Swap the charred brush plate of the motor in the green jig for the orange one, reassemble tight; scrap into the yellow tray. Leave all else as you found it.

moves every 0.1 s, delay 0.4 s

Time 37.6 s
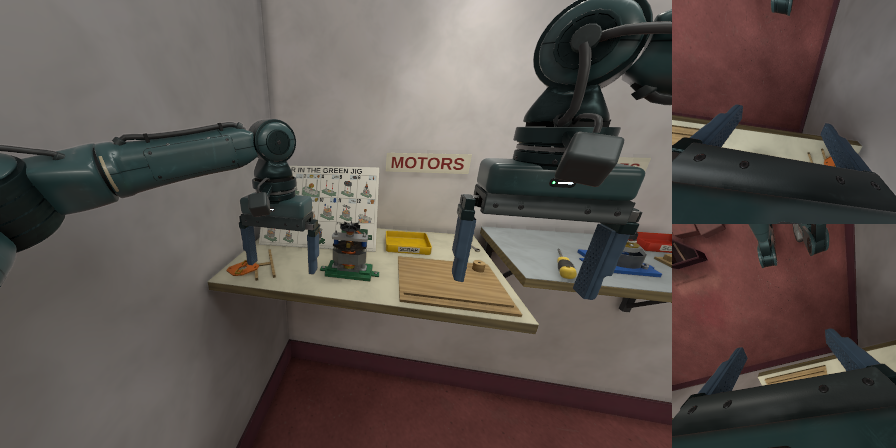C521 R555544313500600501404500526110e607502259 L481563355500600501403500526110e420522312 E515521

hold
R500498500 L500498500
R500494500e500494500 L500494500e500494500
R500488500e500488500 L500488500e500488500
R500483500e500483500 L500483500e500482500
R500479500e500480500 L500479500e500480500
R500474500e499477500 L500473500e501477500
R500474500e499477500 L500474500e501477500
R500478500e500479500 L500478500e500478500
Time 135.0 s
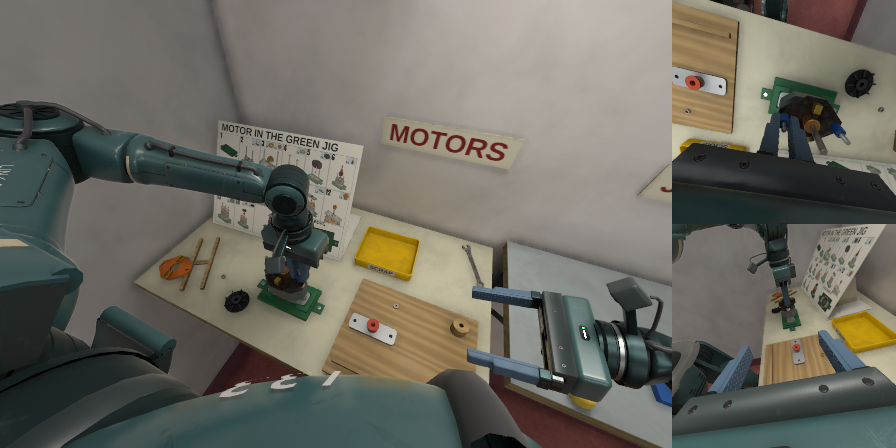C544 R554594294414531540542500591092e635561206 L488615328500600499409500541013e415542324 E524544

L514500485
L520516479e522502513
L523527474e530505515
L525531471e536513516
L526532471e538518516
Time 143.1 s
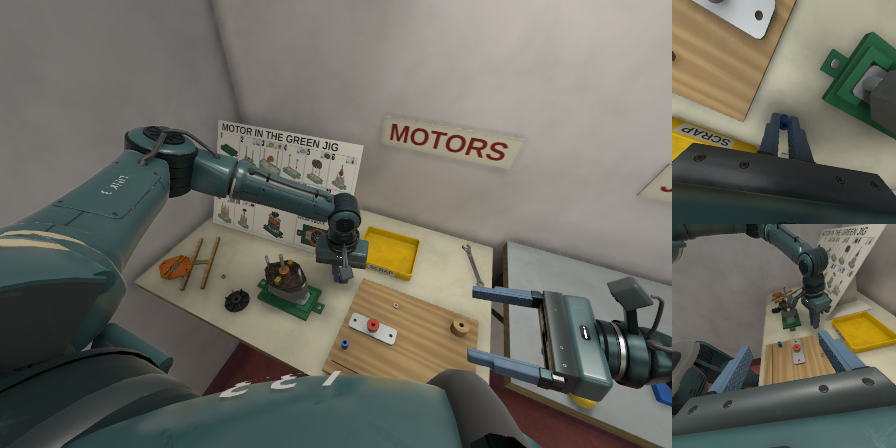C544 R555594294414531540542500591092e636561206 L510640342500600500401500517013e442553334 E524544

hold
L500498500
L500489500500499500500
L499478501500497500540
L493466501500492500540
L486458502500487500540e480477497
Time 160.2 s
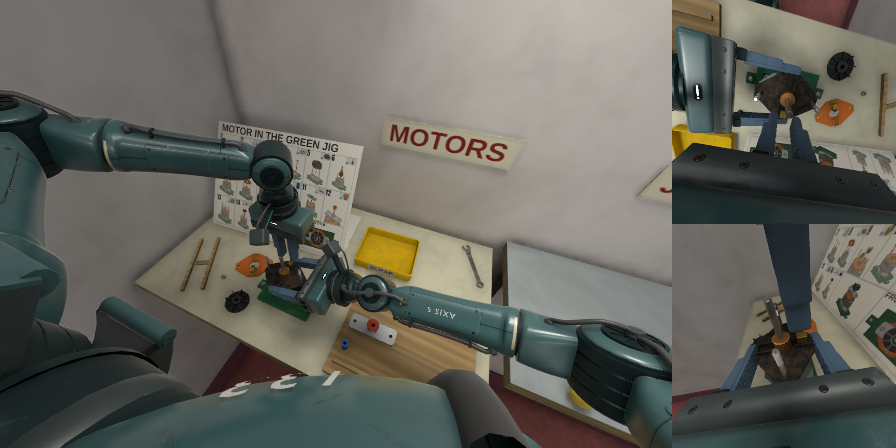C544 R476622333414531540542500591071e585583273 L481612338499600500409499541019e410538321 E524544

hold
L500504500
L500509500
L500509500
L500506500
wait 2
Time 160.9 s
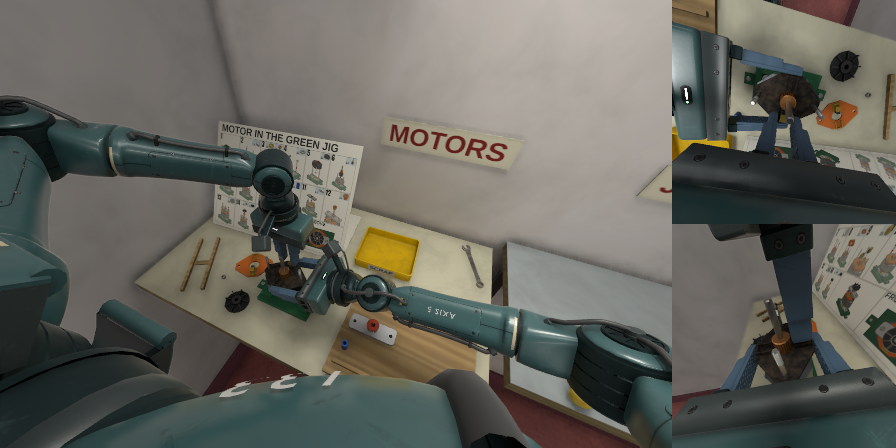C544 R476622333414531540542500591071e585583273 L481615338499600500409499541019e411540321 E524544

L500500500500500500481
hold
hold
hold
L499499500
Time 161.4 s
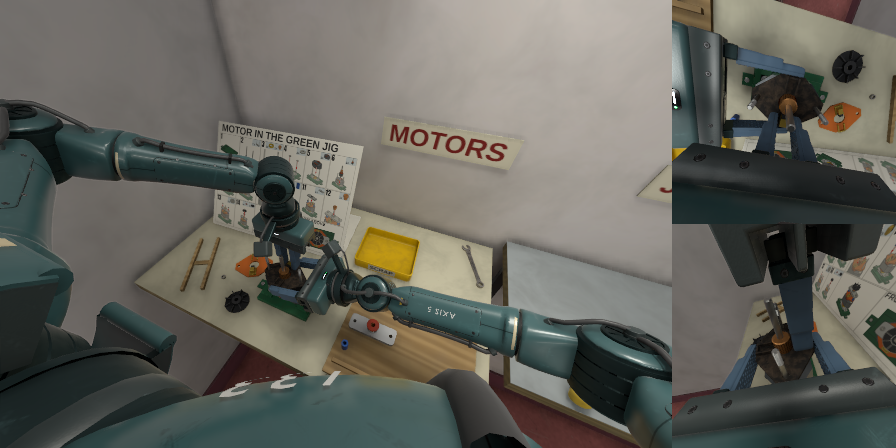C544 R476622333414531540542500591071e585583273 L481618338499600500409499541019e411541321 E524544

L499493500
L500486501
R501502500 L501478501
L500474500
L499471501
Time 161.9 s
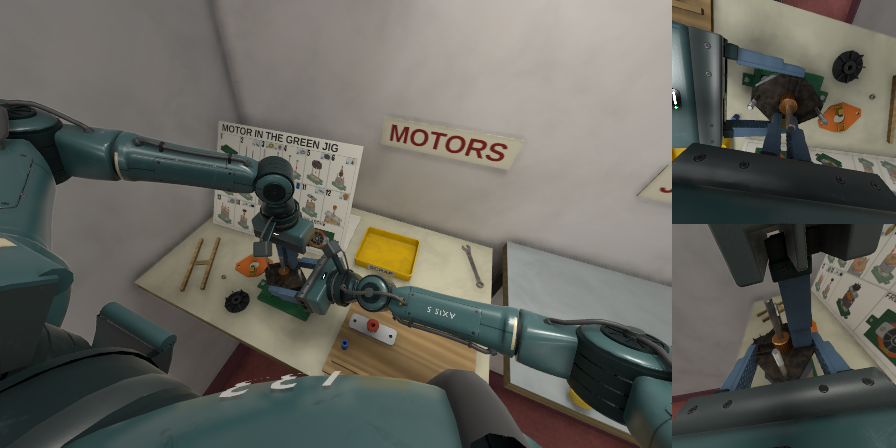C544 R476622333414531540542500591071e585583273 L481618338499600500409499541009e411541321 E524544

L497470503e495488495
L492482506500496500500
L486498511500492500500
L478515518500487500500
L471527523500484500500
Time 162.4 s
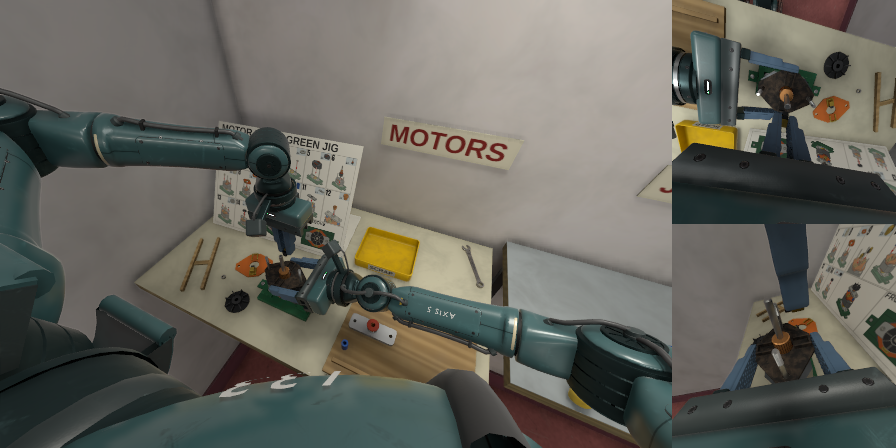C544 R476622333414531540542500591071e585583273 L481604338500600500409500541009e409537320 E524544

L469533524500483500500
L468533525500483500500
L468532525500483500500
L468533525500484500500
L472536522501486501500e501506501
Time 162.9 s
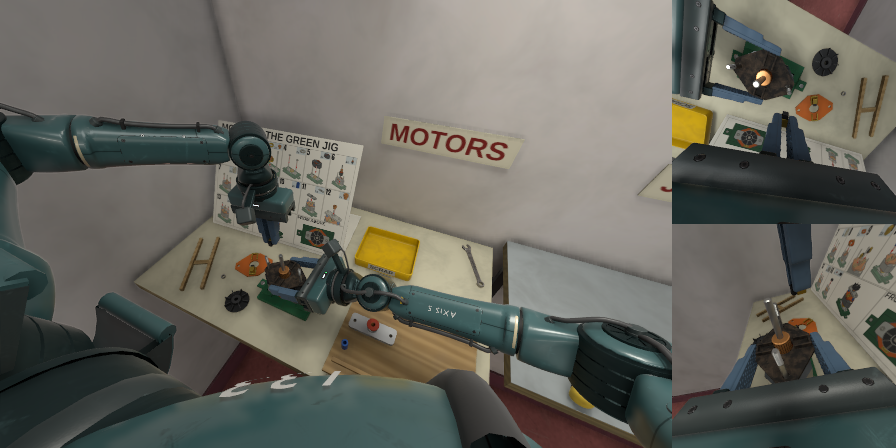C544 R476621333414531540542500591071e585582273 L470609347500600499402500521009e404538315 E524544

L478538517501488501500e505506505
L488533510501493500500
L495524504
L499513501
hold
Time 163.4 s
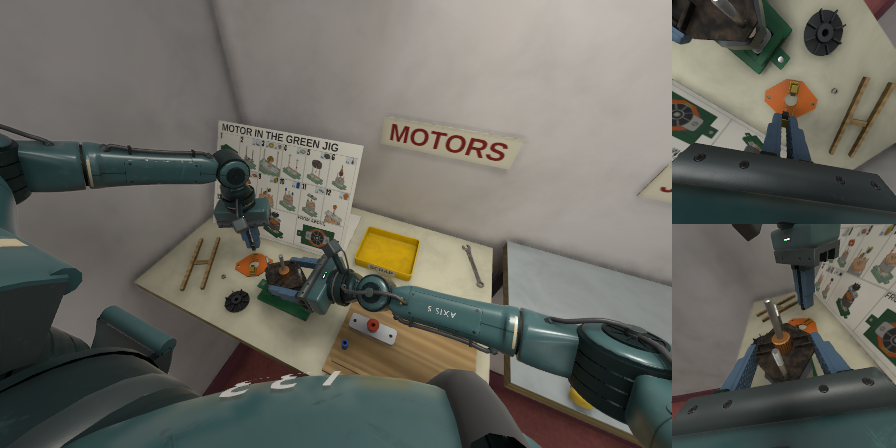C544 R476622333414531540542500591071e585582273 L453628359500600499400499492009e401543313 E524544

hold
hold
R500500500 L500501500
R500499500500500500515 L500502501
L500503501
R501499500 L500504500
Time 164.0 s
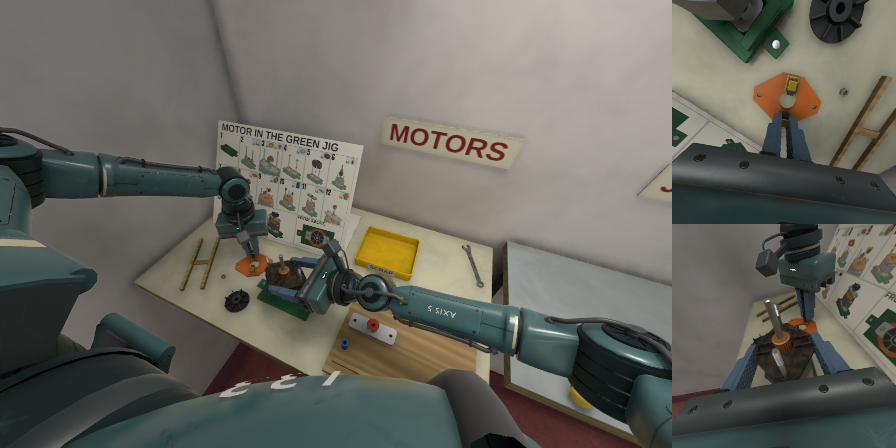C544 R476621333414531540542500591071e585582273 L451636361500600500401500488009e403546315 E524544

R508496496 L500506500
R518493491 L500509500
R532489486 L500512499
R541486482 L500513499
R544485480 L500513499
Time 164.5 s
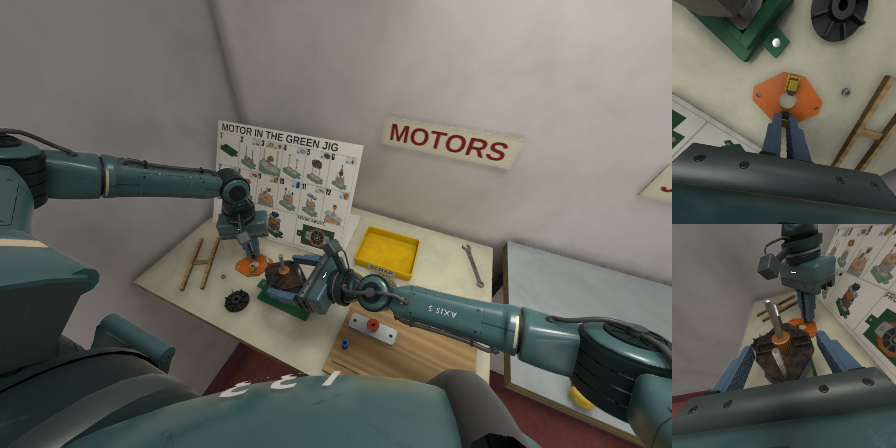C544 R477621333414531540542500591086e585582273 L451638361500600500401500488009e404546316 E524544

R544485480500500500506
R545484480 L500507499
R545484479 L500502499
R545484478 L500501499
R545483476
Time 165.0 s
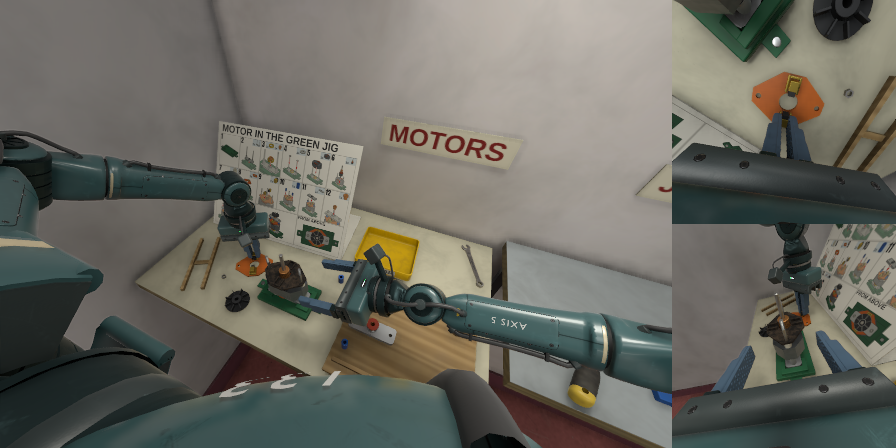C544 R496614324414531540542500591086e603574268 L451639362500600501401500488009e404547317 E524544

R545483476
R545484476e523496447
R545485476500499500500
R544485477
R544485477
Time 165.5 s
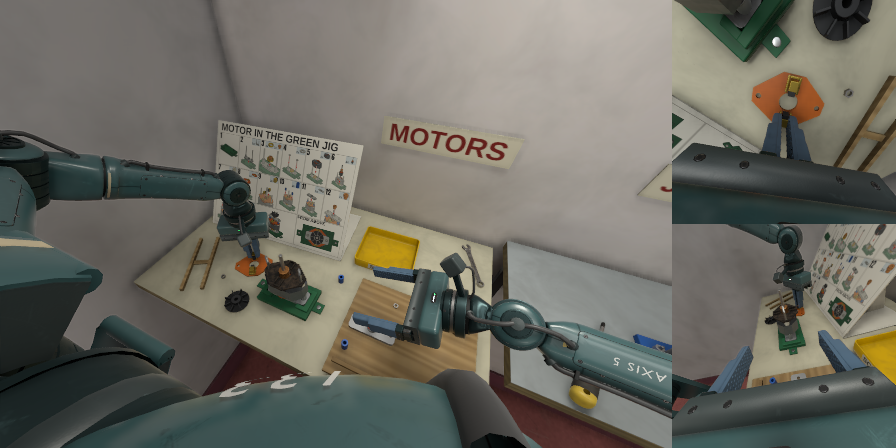C544 R521605311414531541543500590092e624571245 L451639361500600500401500488009e404547316 E524544

R543485478
R533488483
R523492488
R512496494
hold
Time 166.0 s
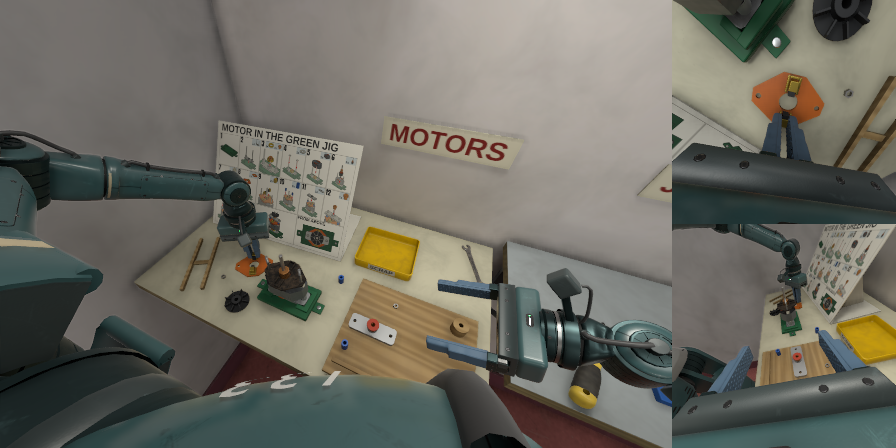C544 R546597298414531540542500591092e634567217 L451639361500600500401500488009e404547316 E524544

hold
hold
hold
hold
L500500500
L500499500500500500510
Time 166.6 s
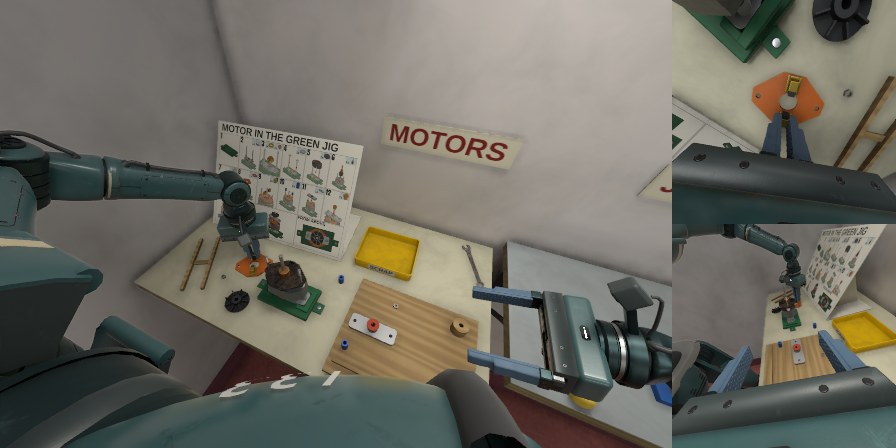C544 R554594294414531540542500591092e635562206 L451639361500600500401500488009e404547316 E524544

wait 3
L500499501
L500491500500501500500
L501481499500503500540
L507470493500507500540
L514462486499510500540
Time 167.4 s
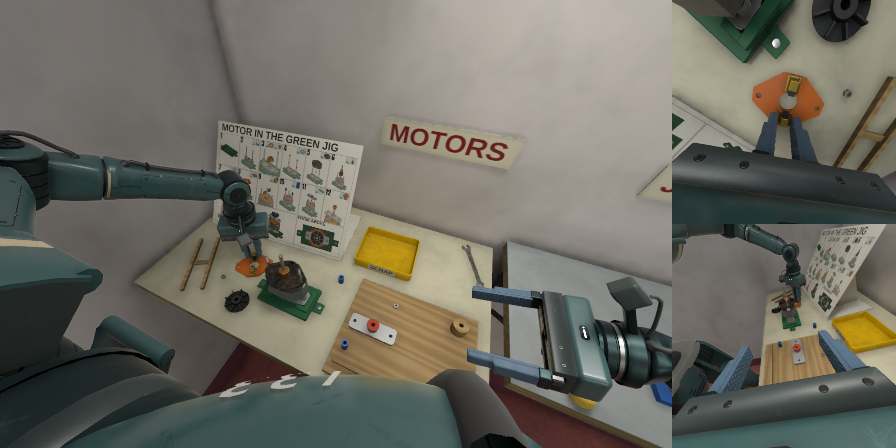C544 R555594294414531540542500591092e635562206 L451639361500600500401500488019e404547316 E524544

Re500500500 L520461480500511500540e494488494
L524465475500511500540
L525466473499511500540
L525466473499511500540
L526466473500511500540
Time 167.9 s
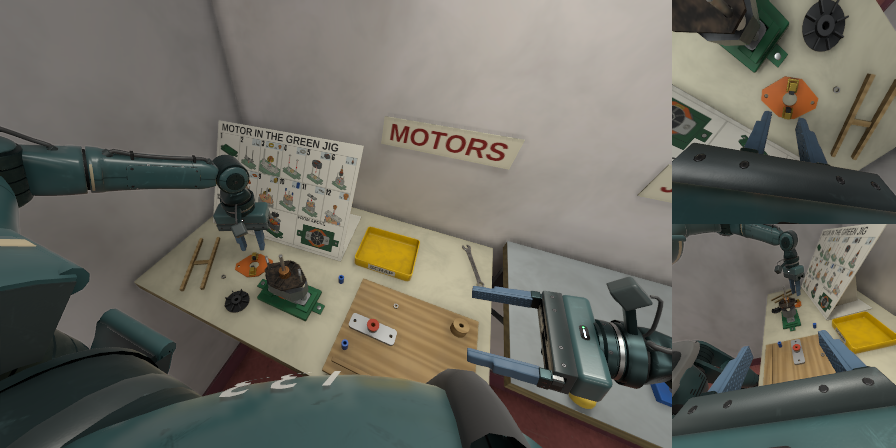C544 R555594294414531540542500591092e635562206 L454626358500600500400500498039e401544313 E524544

L526467473500511500535
L526473473499511500500
L524483475499509500500
L518500482500508500500e510495509
L510516489500508500500e508499507
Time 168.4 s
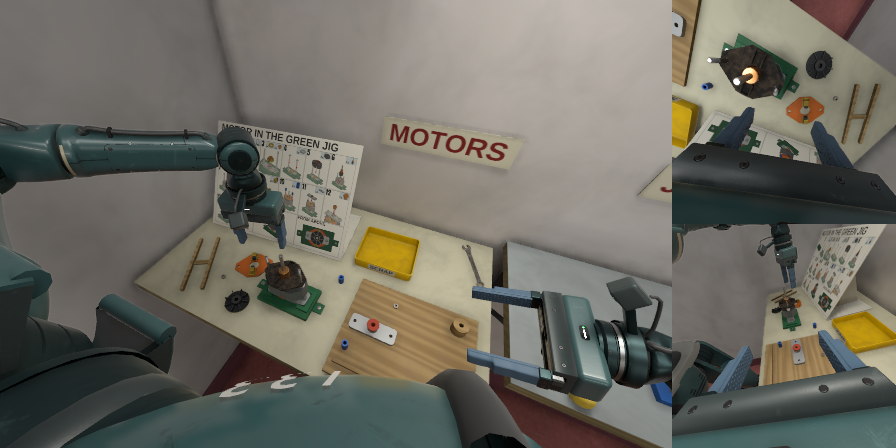C544 R555594294414531540542500591092e635562206 L468607344500600500402500518084e400539312 E524544

L504530495499508500500e506506506
L501537499499507499500e506511505
L500534500e505511504
L500524500e504508503
L500512500
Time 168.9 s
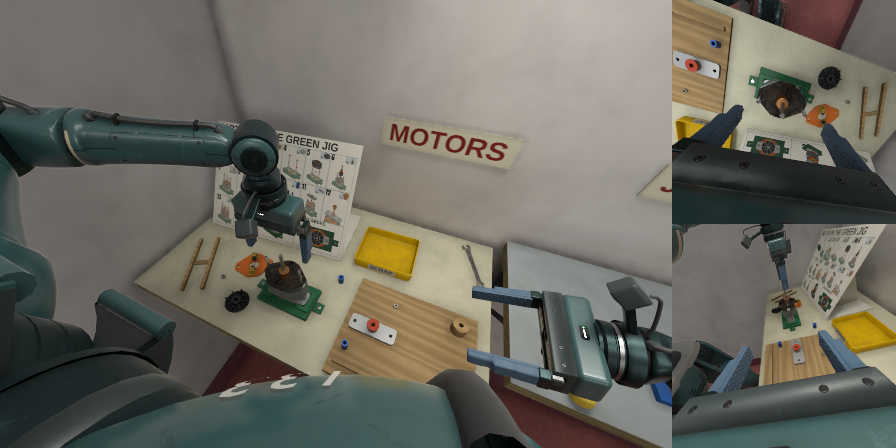C544 R554594294414531540542500591092e635562206 L478603333499600500406499535110e406536317 E524544

hold
hold
hold
L500505500
L500510500
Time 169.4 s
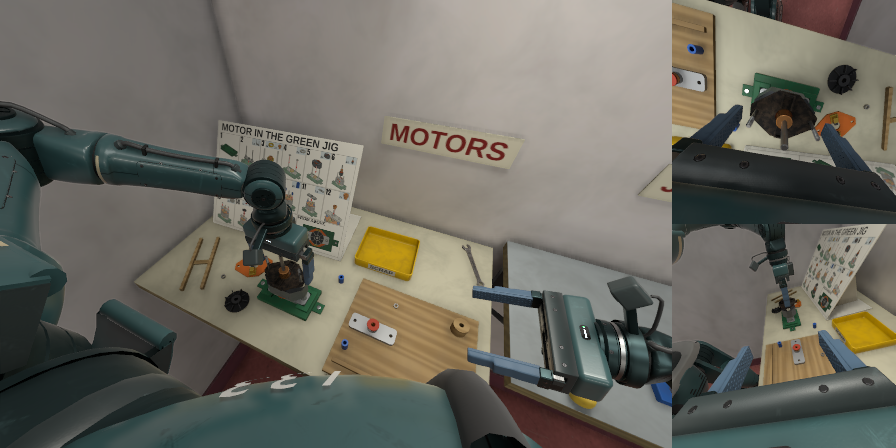C544 R555594294414531540542500591092e635562206 L479617332500600500409500541110e408540319 E524544

L500509500
L500505500
L500503500
hold
hold
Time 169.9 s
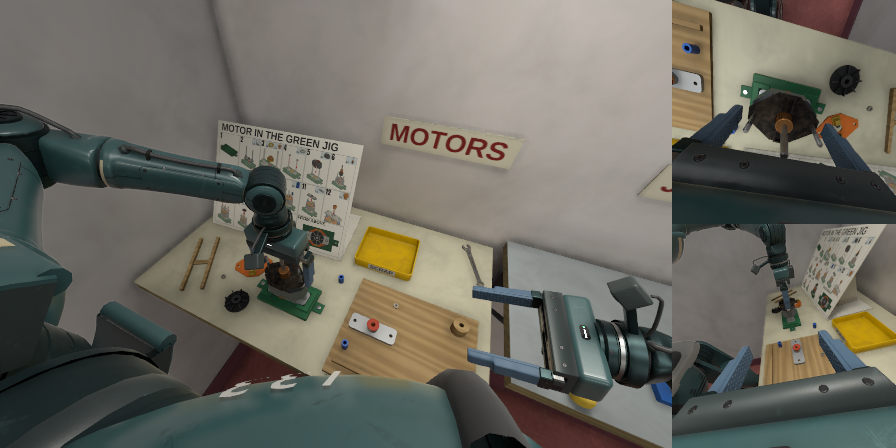C544 R555594294414531540542500591092e635562206 L479620332500600499409500541110e408541319 E524544

L500500500500500500460
L500500500500500500460
L500500500500500500460
L500500500500500500460
L500500499500500500490
L500500499500500500490
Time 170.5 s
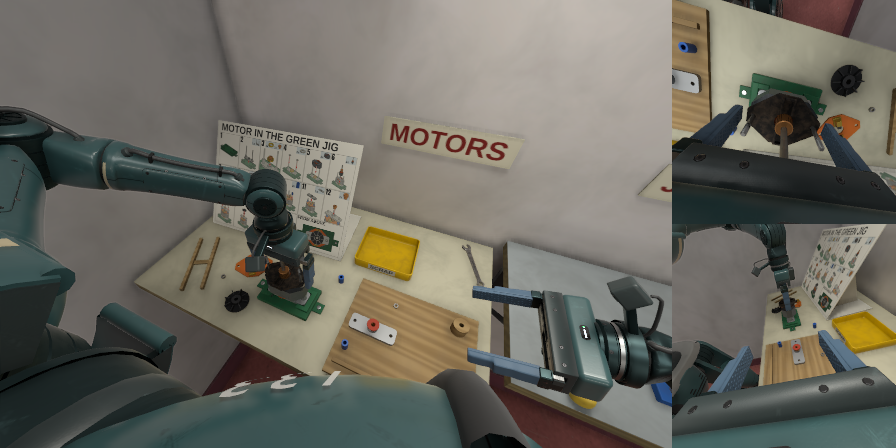C544 R555594294414531540542500591092e635562206 L479621332500600500409500541110e408541319 E524544

L500498500500500500490
L500491500
L500483500
L500477500
L500473500
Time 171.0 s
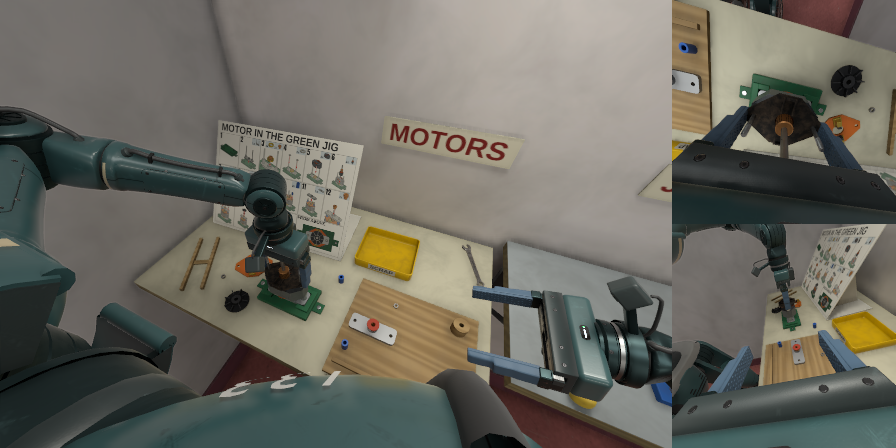C544 R555594294414531540542500591092e635562206 L479621332500600500409500541095e408541319 E524544

L500473500
L500473501
L503473502500498501500e503488501
L507474504500495501500
L517487509500492500500
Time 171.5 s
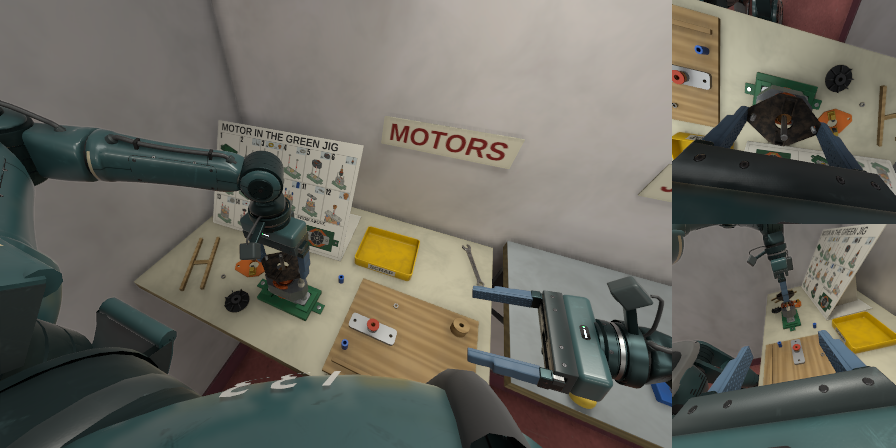C544 R555594294414531540542500591092e635562206 L479611332500600500409500541095e406539318 E524544

L527500514500490500500
L537511518500490500500
L542516520500490500500
L544518522501489500500e546502522
L544519522501489500500e548504519
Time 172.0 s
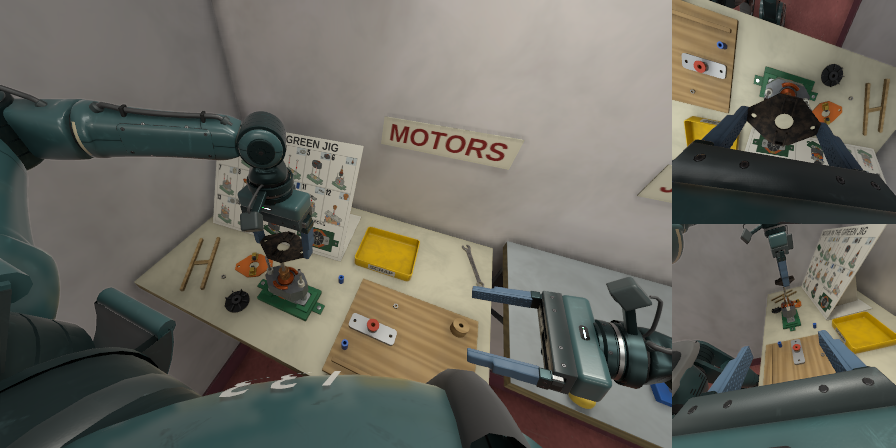C544 R555594294414531540542500591092e635562206 L482599334500600500406500535095e409534319 E524544

L543520522501489499500e547508515
L544519522501489499500e545509511
L543519522500489500500
L543519522500489500500
L544519522501489499500
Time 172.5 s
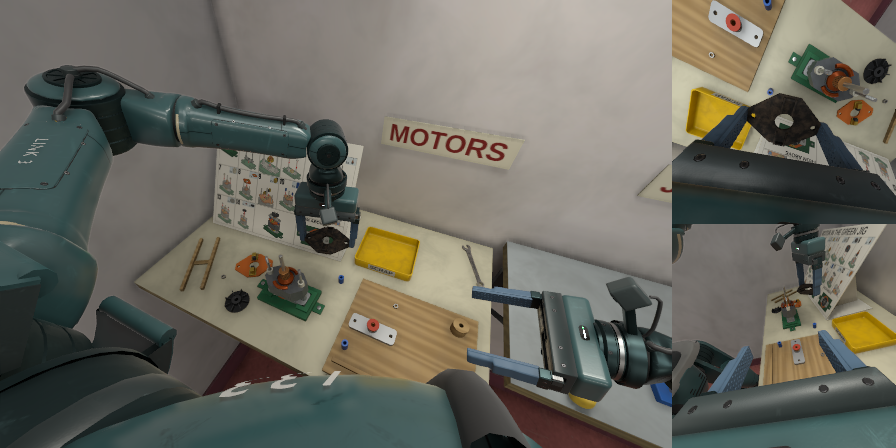C544 R554594294414531540542500591092e635562206 L504607345499600499401499515095e432535331 E524544

L542519522501489499500
L538523520501489500500
L532527517501490500500
L519527510501492500500
L507523505501495500500
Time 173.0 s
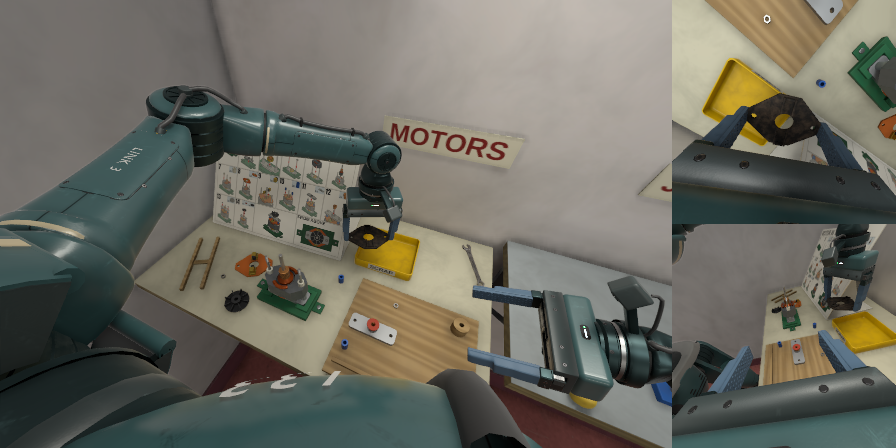C544 R554593294414531540542500591092e635562206 L528617356499600499400499494095e459542335 E524544

L501513503e504505497
Le502498499
L500500500
hold
hold
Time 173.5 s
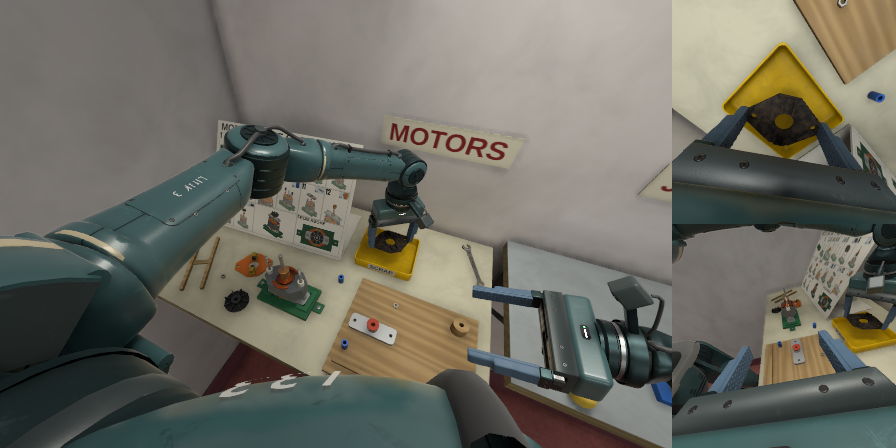C544 R554593294414531540542500591092e635562206 L542629363499600499402499478095e477553332 E524544

hold
hold
L499500500
hold
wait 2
L500508499
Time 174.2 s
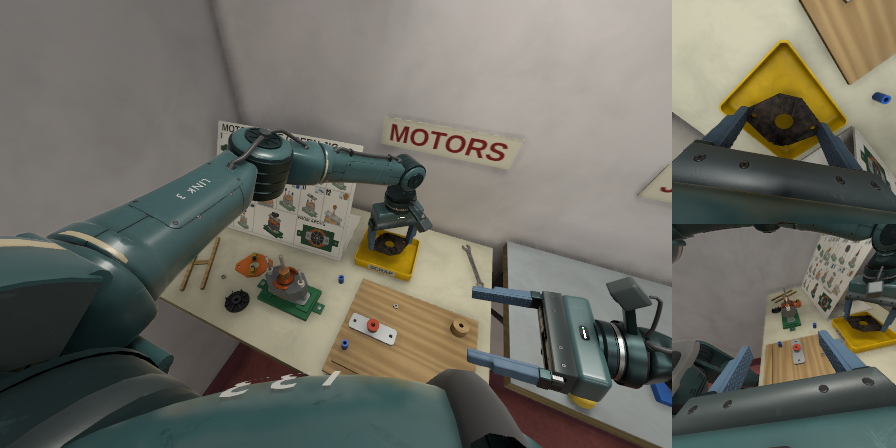C544 R554594294414531540542500591092e635562206 L542631363499600499402499478095e478553331 E524544

L499516498
L499520498
L500518500
L500515500
L500510500
L500505500
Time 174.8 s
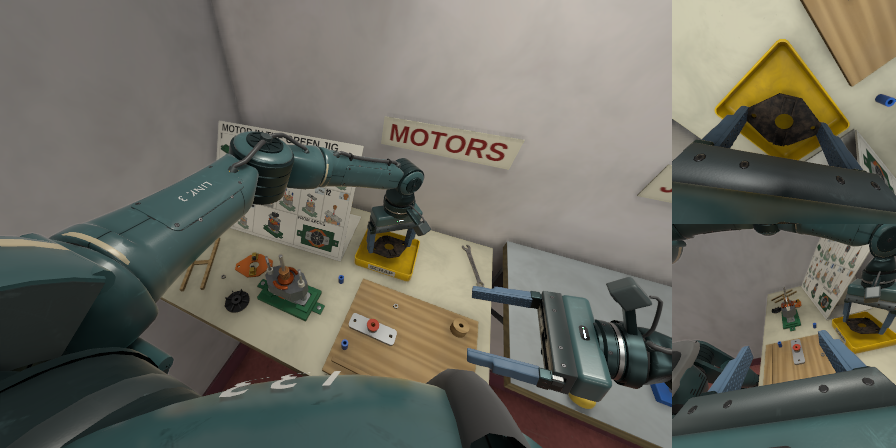C544 R554594294414531540542500591092e635562206 L542634363499600499402499478095e478555331 E524544

hold
L500502500500500500500
hold
L500502500
hold
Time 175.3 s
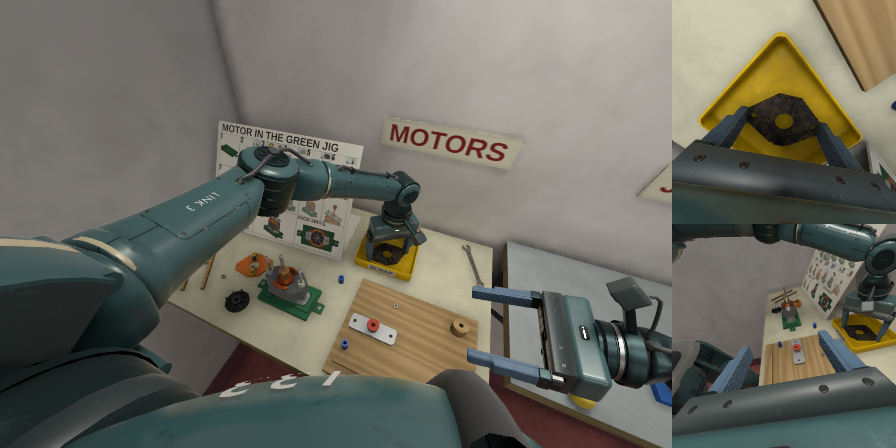C544 R555594294414531540542500591092e635562206 L542641363500600500402500478095e480559330 E524544

L500501500
L500500500500499501510
L500500500500499501508
hold
hold
L500498500
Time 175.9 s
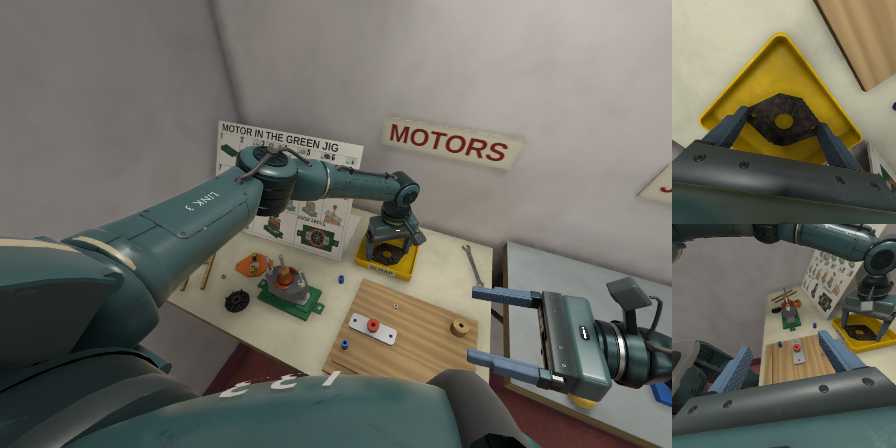C544 R555594294414531540542500591092e635562206 L542641363500600500402500478095e479559330 E524544

L500489500
L499478500500500500505
L495465500500501500500
L489456499e478470509
L477455498499501500500e469468510
L465463497499502500500e457473509
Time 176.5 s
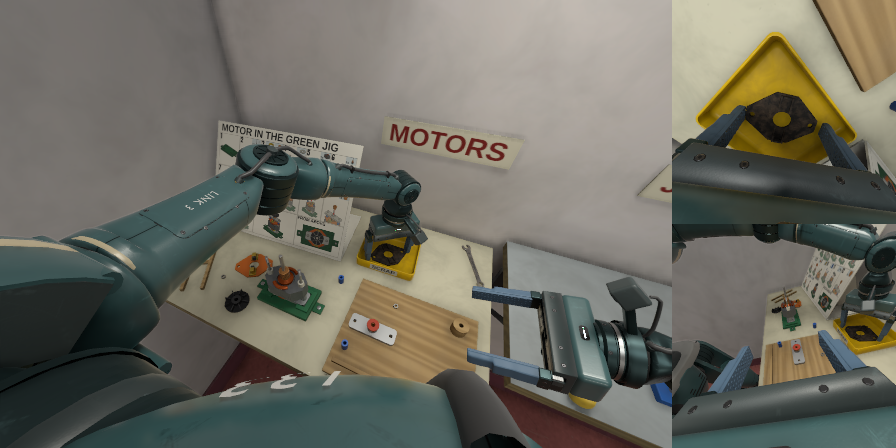C544 R554594294414531540542500591092e635562206 L542639363500600500403500477103e479558330 E524544

L455475496e450481505
L449486495500502500500e446486501
L446495495e446492497
L446499495499502500500e450495494
L445501495
